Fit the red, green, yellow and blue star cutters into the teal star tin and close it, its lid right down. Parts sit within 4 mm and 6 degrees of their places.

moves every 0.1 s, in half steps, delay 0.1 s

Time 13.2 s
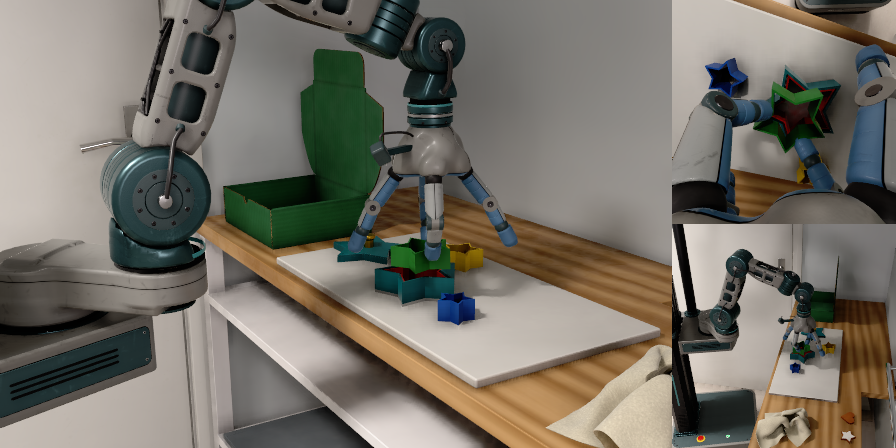C515 R528581526500600500508500600041t500471657i600500655m500530657r397500653e466491500

R495506514
R499502504500504500500
hold
hold
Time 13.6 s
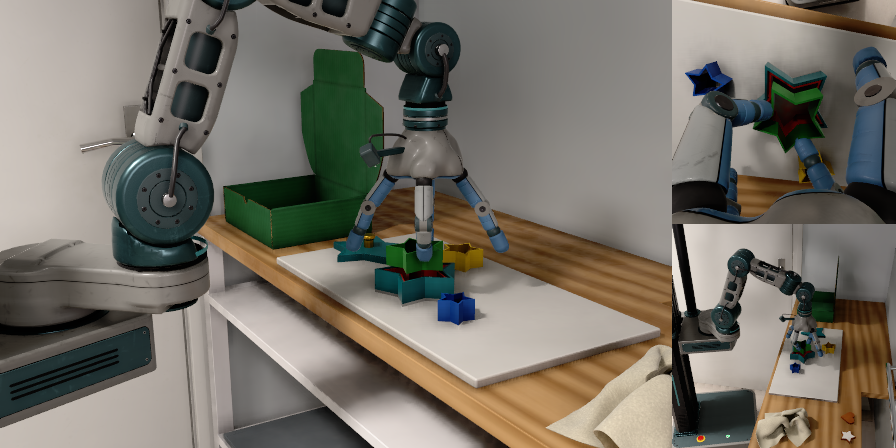C515 R528582528500600500514500599041t500471657i599500655m500530657r398500654e466491501

hold
R500504500500502500500
R500508500
R500516500500502500500
R500520500
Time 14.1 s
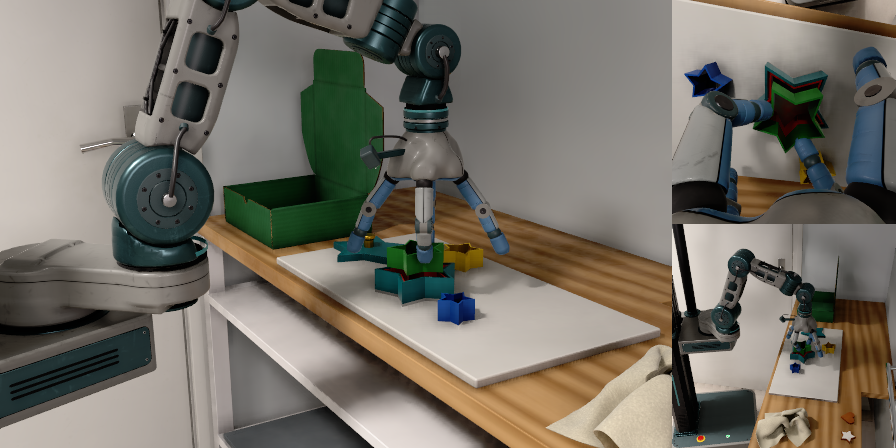C515 R528583528500600500515500599041t500471657i599500655m500530657r398500654e467491501

R498518499
R500514500
hold
R500502500
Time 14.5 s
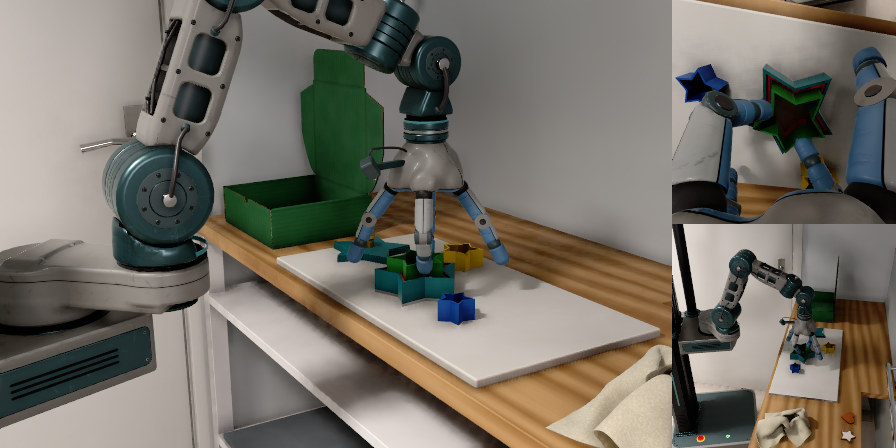C515 R528587528500600500515500599041t500471657i599500655m500530657r398500654e468492502

hold
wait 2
Rt500504499m500493498
R500502500t500499500m500499500
Rt500498500m500502500
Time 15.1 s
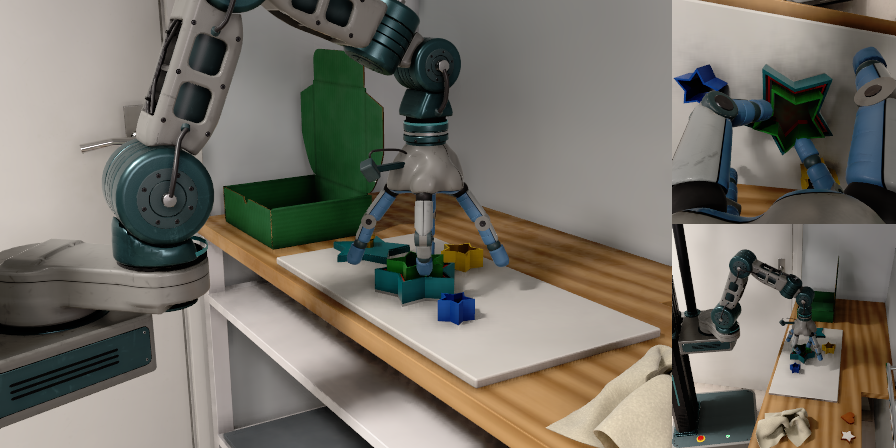C515 R528587528500600500515500599042t500470657i599500655m500531658r398500654e468492501

R502498501t500496500m500504500
R507486513500502500500
R514480528i502500499r499500499
R522484550500504500500t500499500i513500492r488500493
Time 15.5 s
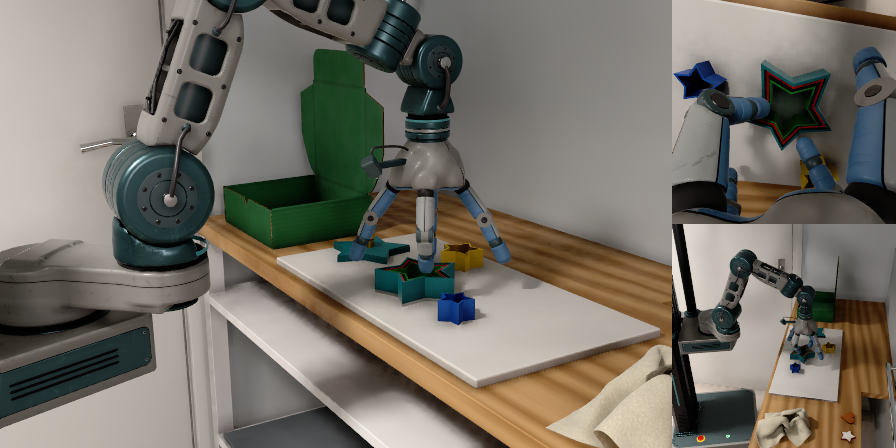C515 R529585531500600500516500599050t500466657i599500655m500535658r398500654e469492503

R530490566500506500500t500499500i515500491r483500489
R537496579500506500500t500499500i515500491r483500488
R539500583500504500500i512500491r488500491
R537504579501504498500i511500491
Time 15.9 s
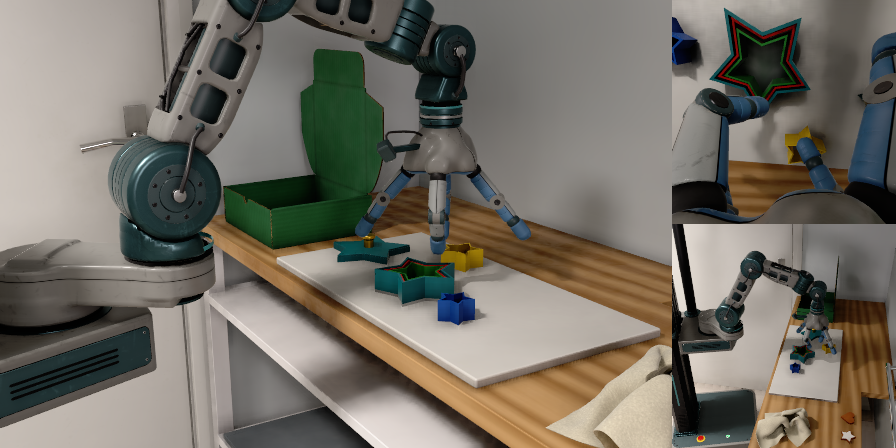C515 R537584548499600500520500598051t500465657i618500644m500535658r379500641e476496514

R531506567501506498500r496500496
R522512550
R514516534501504498500i502500498r498500498
R508512516
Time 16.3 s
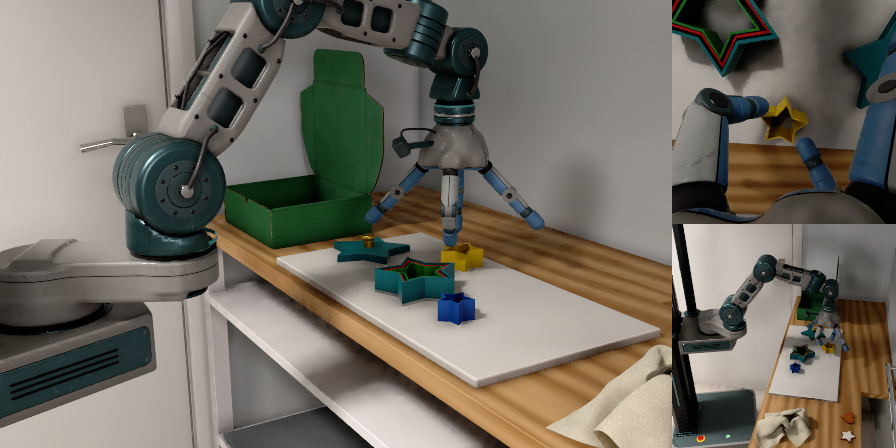C515 R542586558500600500524500597051t500465657i623500639m500535658r377500639e482501522

Ri501500499
R500500500
hold
hold
R500514500t500505500m500495500
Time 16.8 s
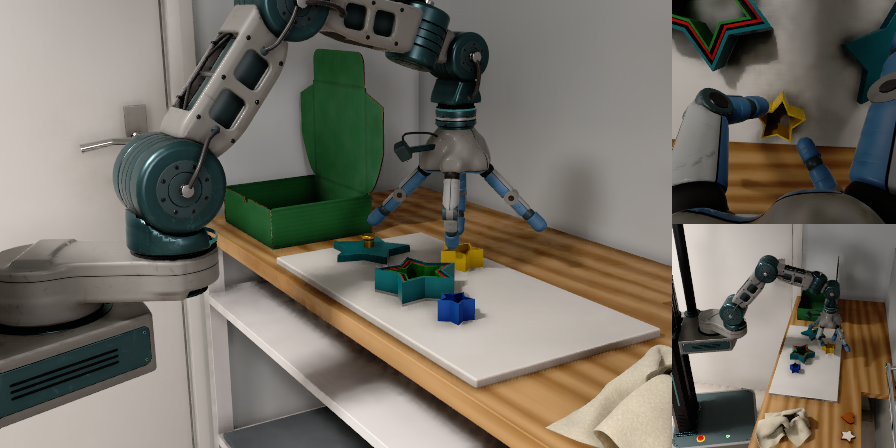C515 R542587558500600500524499597051t500465657i624500638m500535658r376500638e482501523

R500526500499500502500
R500528500t500505500m500495500
R500520500t500505500m500494500
R498510499t500505500m500495500
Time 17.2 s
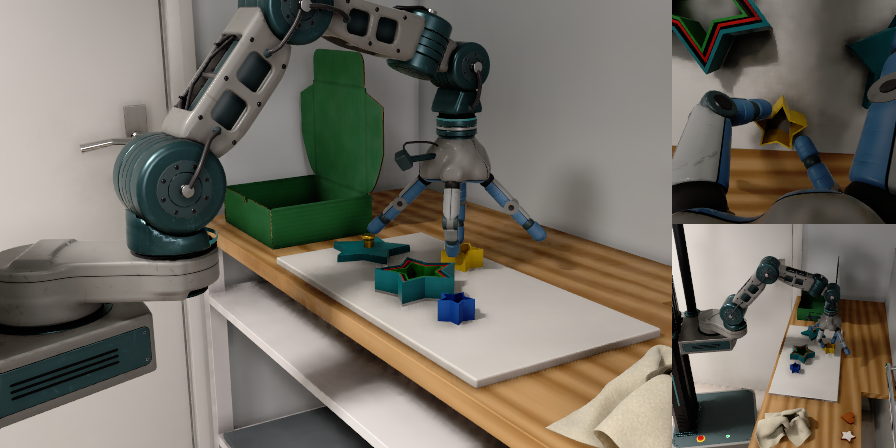C515 R542592558499600500524500597039t500471658i624500638m500529658r376500638e483502524

Rt500505500m500495500
Rt500505500m500497500
R500498500t500502499m500495498
R500484500t500505497i497500502m500490496r503500502
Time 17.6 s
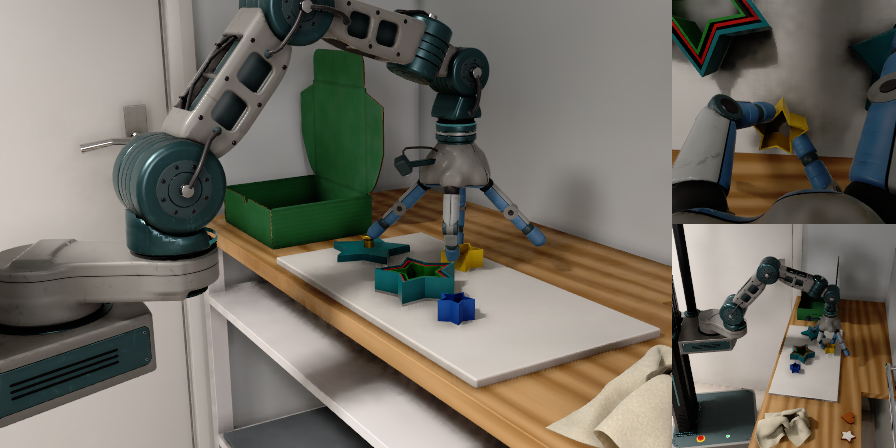C515 R542592558500600500524500597033t500475658i624500638m500527658r376500638e483502523

R500468500t500507496i493500506m500486494r507500506
R498454499500504500500
R495452494500508500500t500508497i493500505r507500505
R486462479500516500500i493500505r507500505
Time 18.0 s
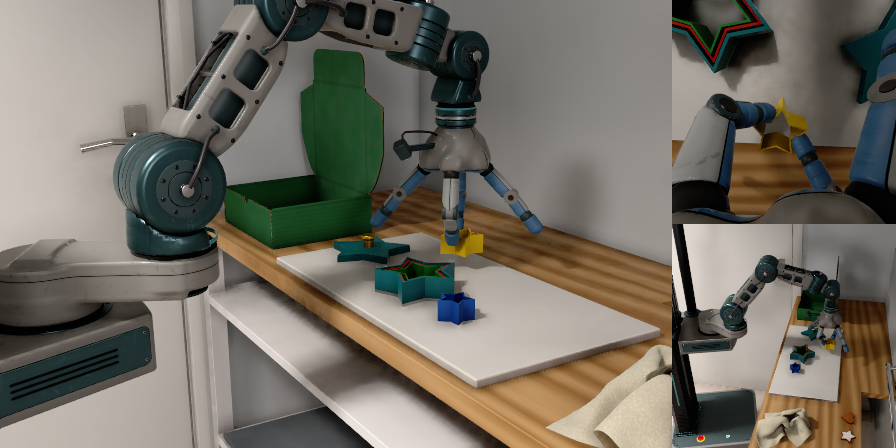C515 R541583557500600500528500596032t500475657i616500645m500526658r384500645e481500522

R475476460500524500500i493500505m500487494r507500505
R465488445500528500500i493500505r507500505
R458496434499530502500i493500505r507500505e461474446
R454498429499528502500i493500504r507500504
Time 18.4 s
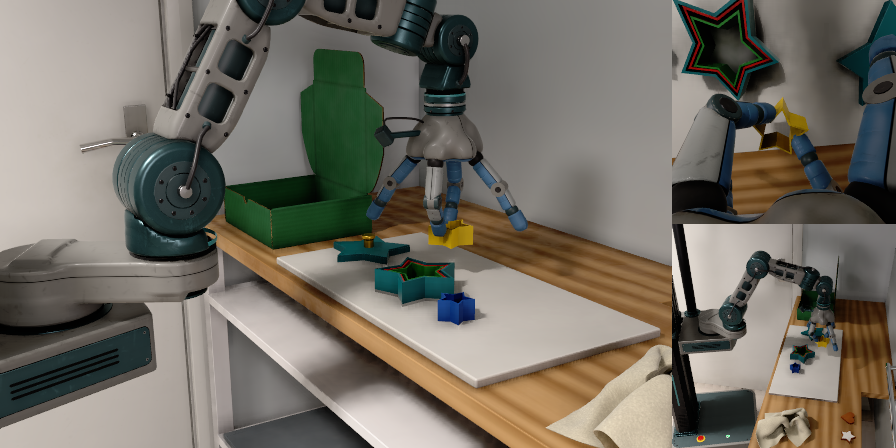C515 R534580547500600500545500589031t500475657i609500650m500525657r391500650e474494514

R455498427499528502500i493500504r507500504
R459500435500528500500i494500503r506500503
R465504445500528500500i494500503r506500503
R474508459499526502500
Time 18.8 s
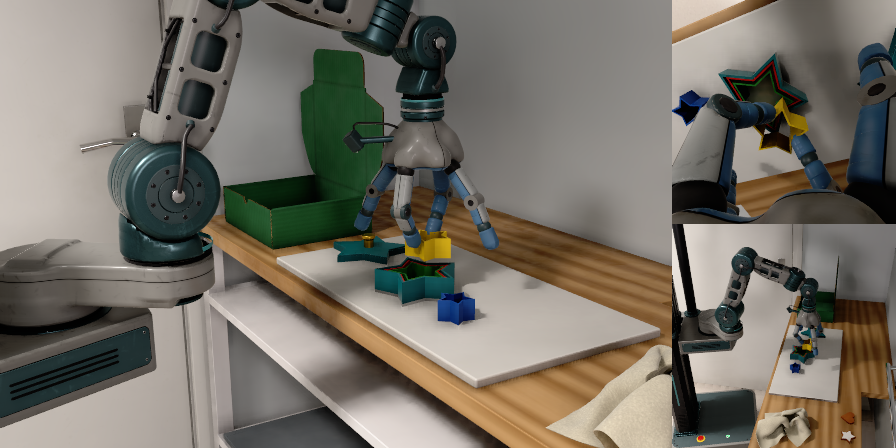C515 R526581533501600500562499578031t500475657i601500654m500525657r399500654e464490504

R484510475499522502500
R494506488
hold
R500500500
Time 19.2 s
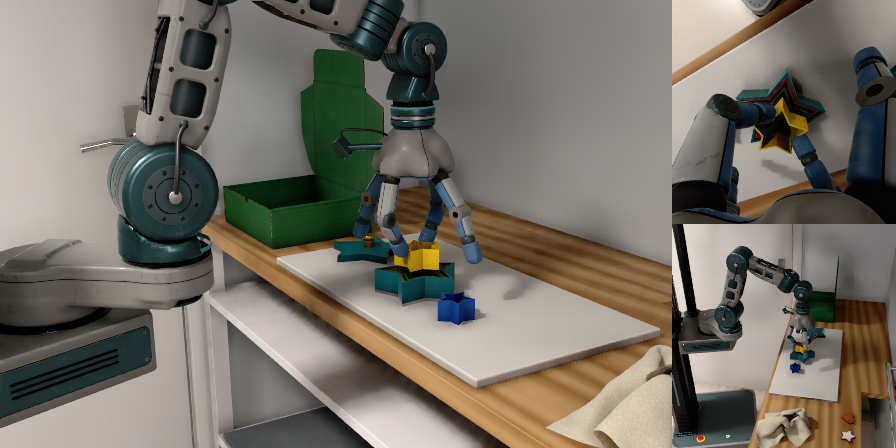C515 R524582529500600500570500572031t500475657i599500655m500525657r401500655e463489502

hold
hold
R499504502500502500500
R499510502
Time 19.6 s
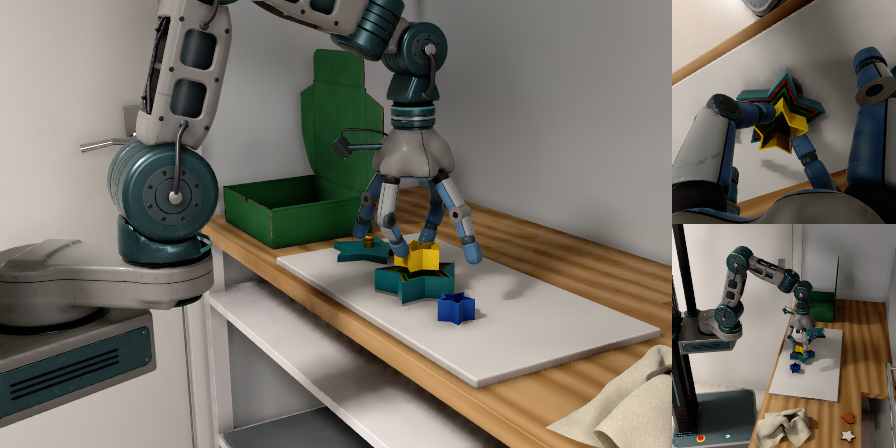C515 R524583530500600499570500571031t500475657i599500655m500525657r401500655e463489503

R499516502500502500500
R500520500
R500520500
R500514500
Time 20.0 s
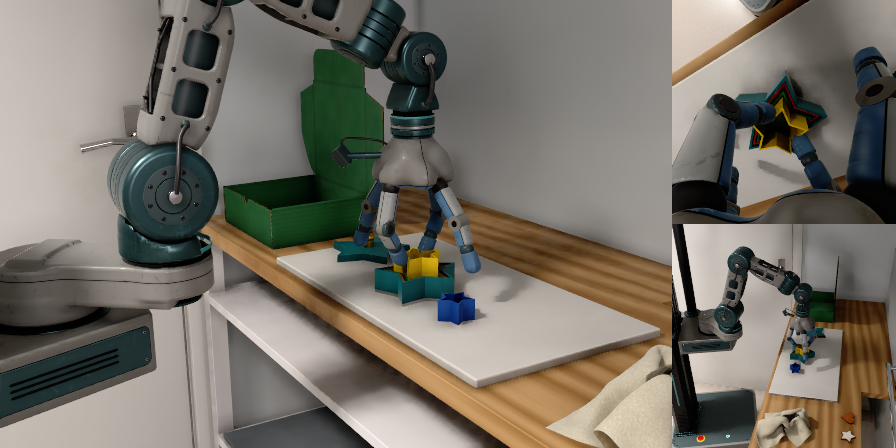C515 R524586530500600499571500571031t500475657i599500655m500525657r401500655e464490503

R500506500
R500502500
hold
hold
hold
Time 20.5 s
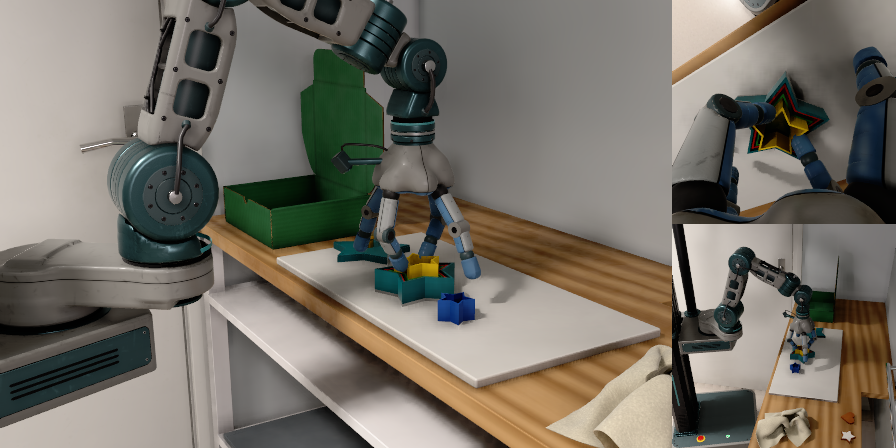C515 R524587530500600499570500571032t500475657i599500655m500525657r401500655e465490503

R500500500t500504499m500493498
Rt500501500m500501500
Rt500498500m500502500
R500498500500498500500t500496500m500504500
R502488494500490500500
R504480488500480500500i503500498r497500498
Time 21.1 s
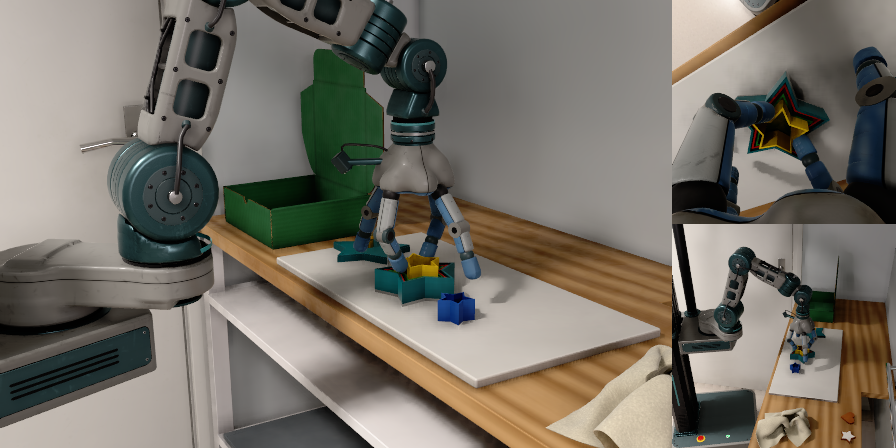C515 R524586529500600499568500573039t500471657i599500655m500529658r401500655e464490503

R508482481500470500500t500499500i514500492r487500492
R512490474500466500500t500499500i518500489m500501500r482500489
R516496469500464500500i517500489r483500489
R516498467500464500500i512500491r487500490
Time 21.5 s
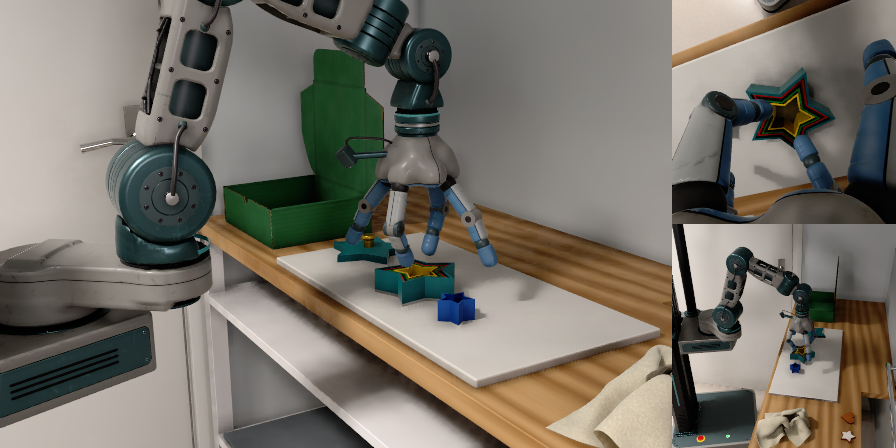C515 R526584524500600500549500587042t500470657i615500646m500530658r385500646e464490500

R516500467500464500500i508500493r491500493
R516500467500464500500i505500495
R517500465500464500500i503500497
R517500465500464500500r499500499
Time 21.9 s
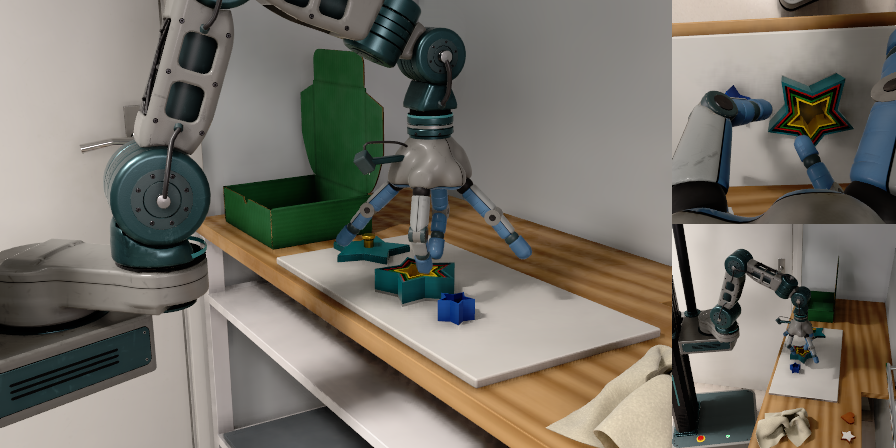C515 R530584517500600500524500597042t500470658i623500639m500530658r376500639e466491497

R516500467500464500500i501500499
R516500467500464500500
R516500467500464500500
R516500467498464499500
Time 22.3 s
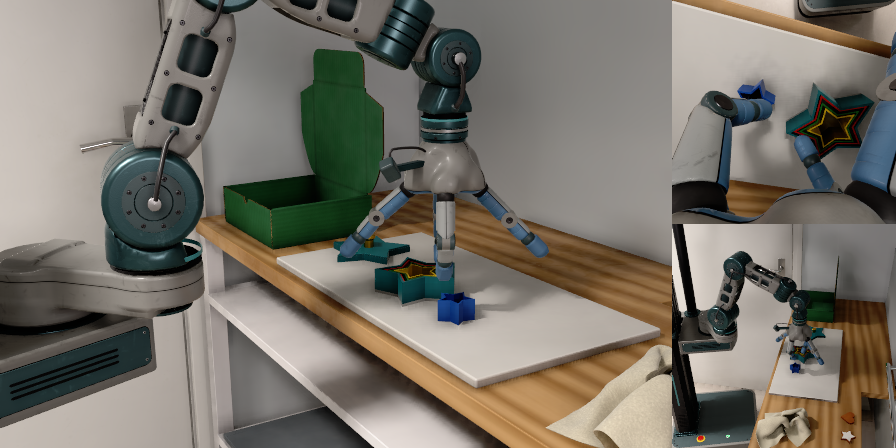C515 R533584510499600500497500600042t500470658i624500638m500530658r376500638e468492493

R513502470498464499500
R512506474500466500500
R510512480500468500500
R507516488500472500500
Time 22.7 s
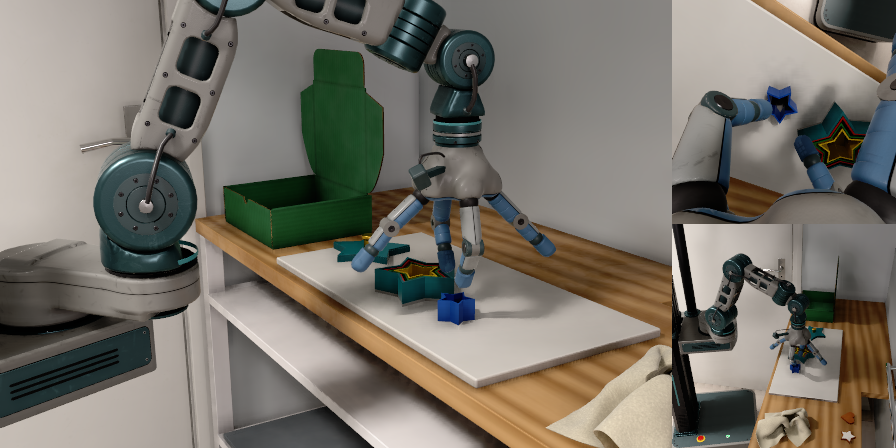C515 R535584505499600500475500597042t500470658i624500638m500530658r376500638e470493491

R502512494500484500500
hold
hold
hold
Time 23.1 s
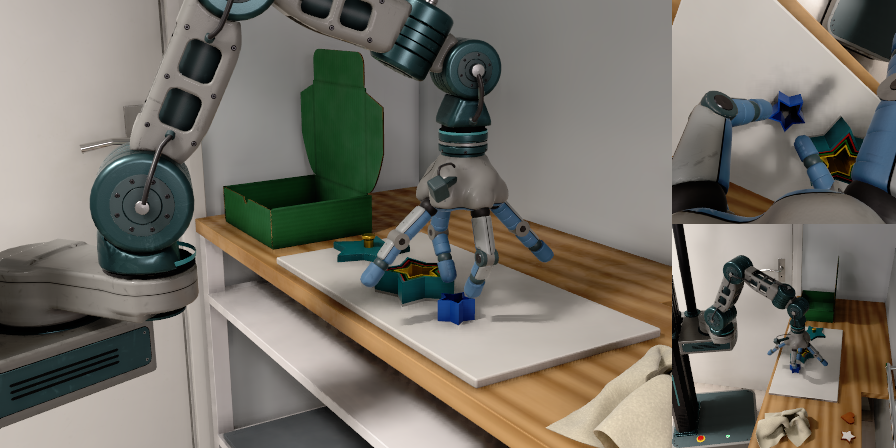C515 R536586504499600500465500594042t500470658i624500638m500530658r376500638e471494490

R502514501500500497500t500505500m500494500
R502528501
R502528501t500505500m500494500
R500520500t500505500m500494500
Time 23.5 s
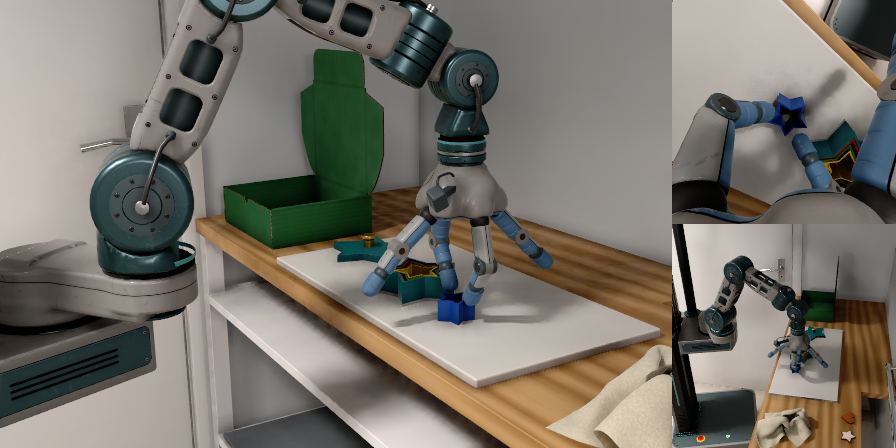C515 R536591504500600500465500594032t500474658i624500638m500525658r376500638e472494491

R500510500t500505500m500494500
Rt500505500m500494500
R500500500t500501500m500498500
R500498500t500503498m500494497r501500501
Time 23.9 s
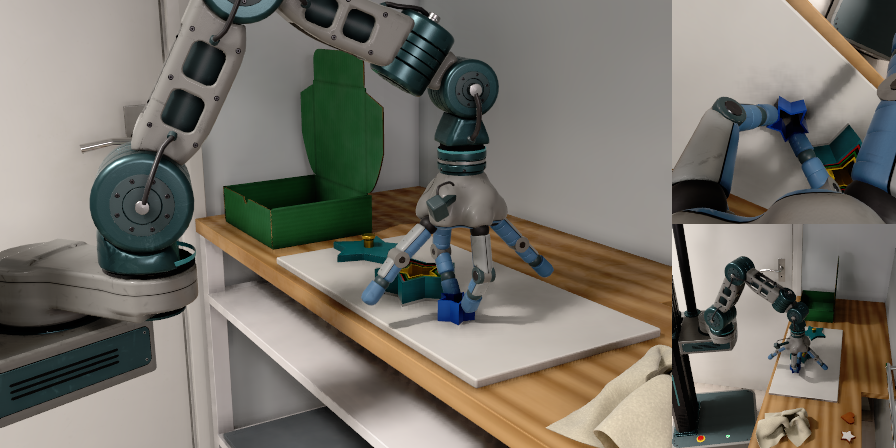C515 R536592504501600500465500594024t500478658i624500638m500521659r376500638e473494491

R500484500t500506496i498500502m500489494r503500503
R500468500t500508496i495500505m500487493r507500506
R498454503500504500500i493500505r507500506
R495452509500510500500t500508497i493500505r507500506
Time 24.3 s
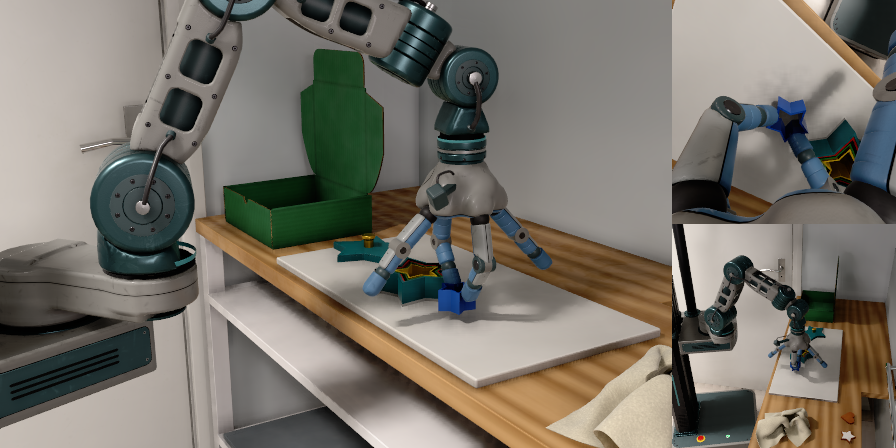C515 R536585504501600500467500594022t500479657i618500643m500520657r382500644e470493491

R490462525500520500500i493500505r507500505
R483476545499530502500i493500505r507500505e487494513
R476488567499532502500i493500504r506500504
R471496576500532500500i493500504r507500505
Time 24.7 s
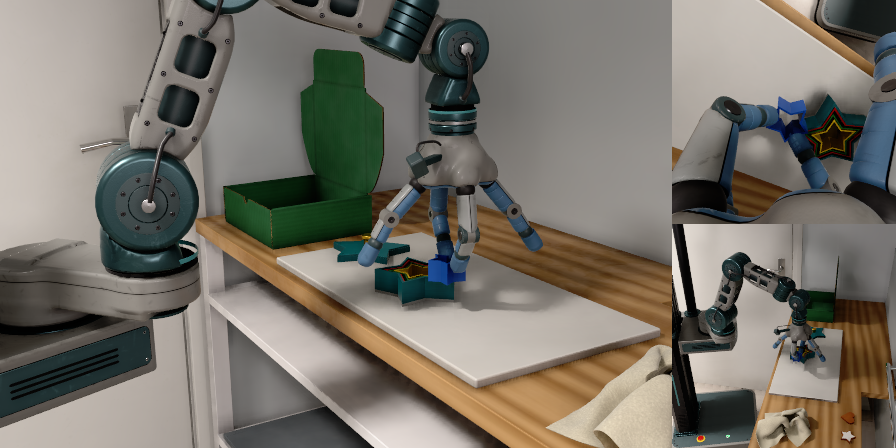C515 R533580512501600499485501599022t500479657i611500647m500520657r389500649e467491493

R471502576500532500500i494500504r506500504
R474506566502532501500
R482508546502530501500i497500502r500500499
R488510529500526500500i495500503r500500499
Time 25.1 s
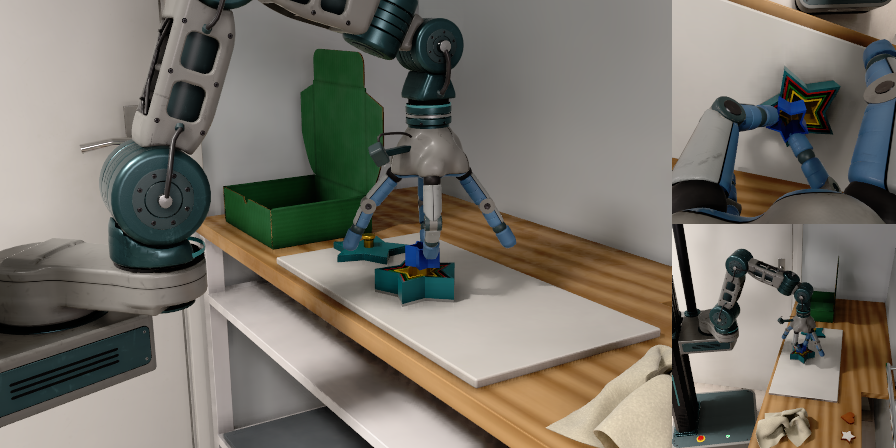C515 R528581526500600499508500600022t500479657i605500651m500520657r395500653e465491500

R495506514500516500500i495500503r502500501
R498502506i495500503r506500503
R500500500i495500503r507500504
hold
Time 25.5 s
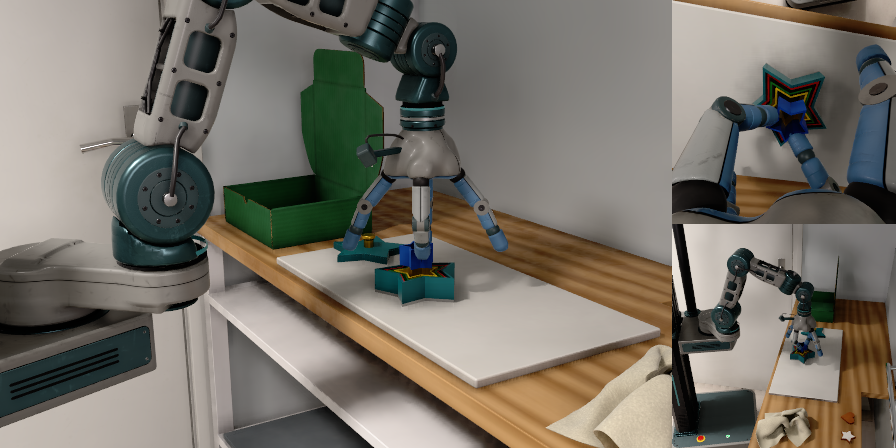C515 R527582528501600499515501599022t500479657i600500655m500520657r399500654e465491501

hold
R500504500
R500510500500498500500
R500516500
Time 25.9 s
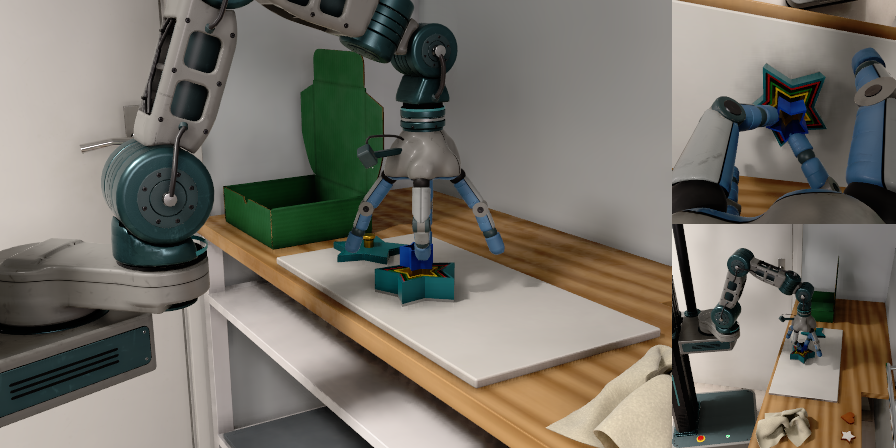C515 R527584528500600499514501599022t500479657i598500656m500520657r402500656e466491501

R500520500
R500518500
R500514500
hold
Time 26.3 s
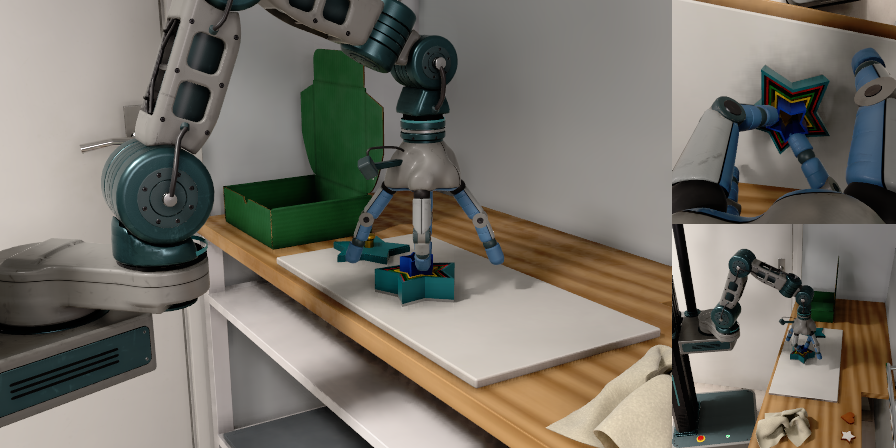C515 R527587528500600499514501599022t500479657i598500656m500520657r402500656e467491501

hold
hold
R500502500t500504498m500494497
Rt500501500m500501500
R500500500t500498500m500502500
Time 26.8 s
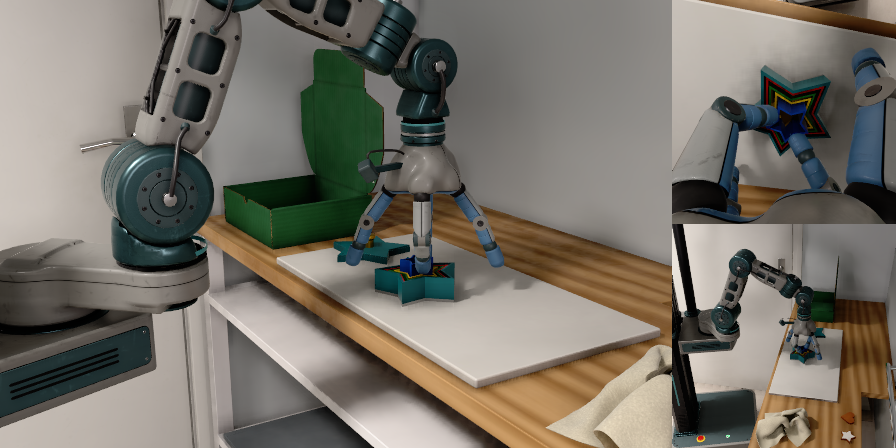C515 R527587528500600499514501599024t500478657i598500656m500522658r402500656e467491501

R499496502t500495500m500503500
R495488514t500495500m500503500
R489480530t500497500i503500498m500504500r497500498
R482482549i514500492r486500492
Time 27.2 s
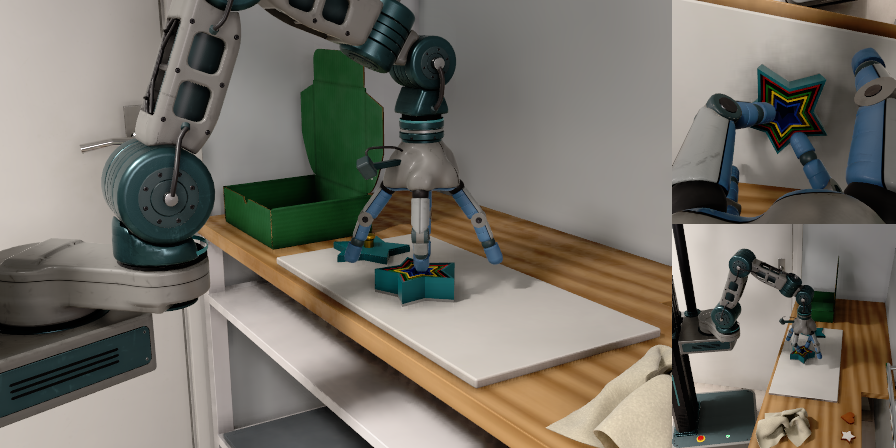C515 R526585532501600499514500599033t500474657i599500655m500525658r400500655e466491502

R477488566i518500489r485500491
R473494578t500499500i517500489r484500490
R469498585i514500490m500501500r488500491
R468500589502500501500i509500493r489500491
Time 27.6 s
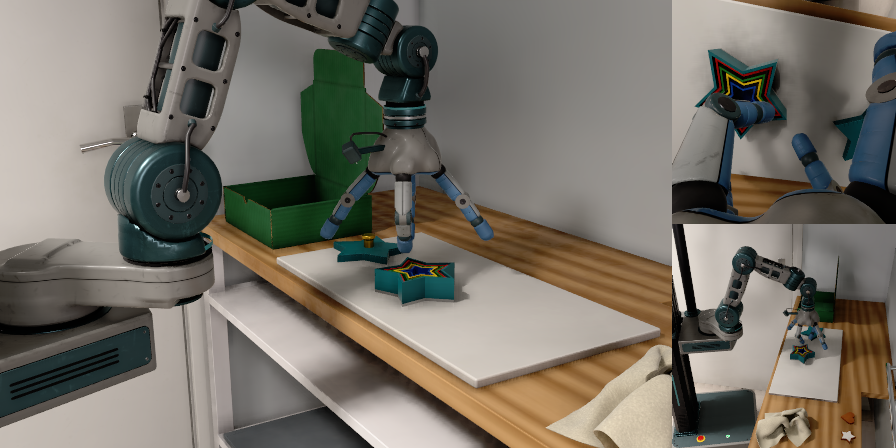C515 R520583549501600499514501599035t500473657i619500642m500527658r382500643e465491510

R468500589i506500495
R468500587i503500497
R469500585r498500498
R471502579
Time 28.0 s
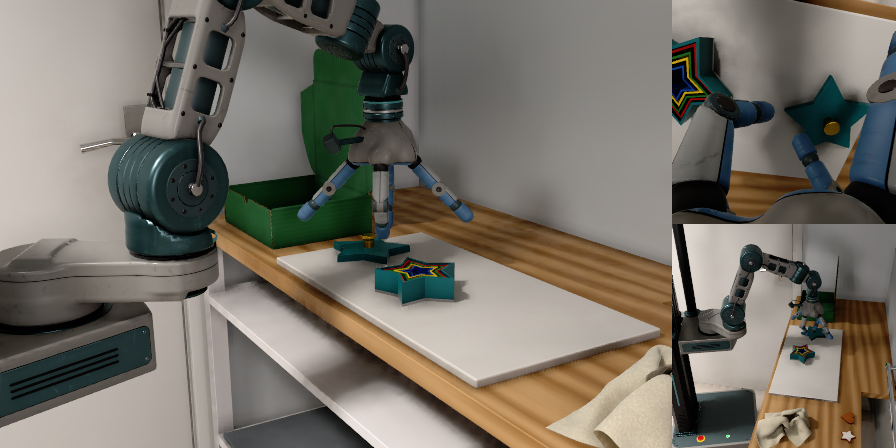C515 R513583567500600500514500599036t500473657i624500639m500527658r377500639e465491519

R476506567
R482514549
R488518531
R495512516
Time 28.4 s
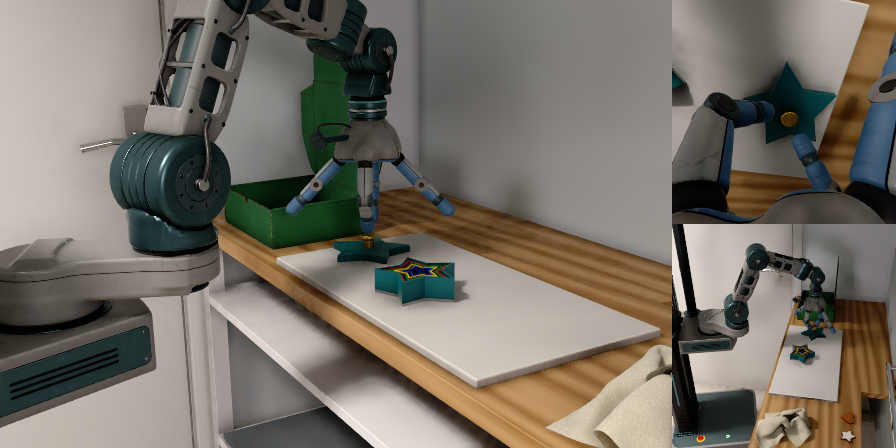C515 R510586576500600500514500599036t500473657i624500638m500527658r376500638e465493527

hold
R500500500
hold
hold
